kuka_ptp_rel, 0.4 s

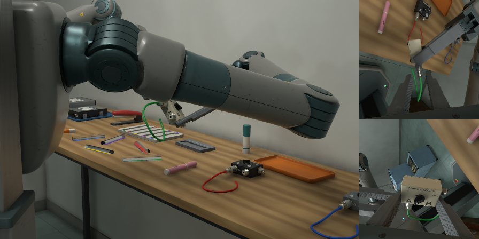R joints 32 69 -23 101 140 -96 43, 432 -343 983, -29 86 -41, -38 -50 -78, 75. L joints 84 -7 -68 88 -77 80 -103, 418 -292 1034, -38 -49 -78, -18 -79 59, 31. Torso joints 636. Camera -847 -363 1218, 98 0 -20, 0 -100 0

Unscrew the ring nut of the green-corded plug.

R: GRIP(64.6)
L: PTP_REL {A1 -1.46, A2 -1.54, A3 -1.57, A4 -1.08, A5 -1.34, A6 -1.15, A7 -0.85}
L: GRIP(28.0)
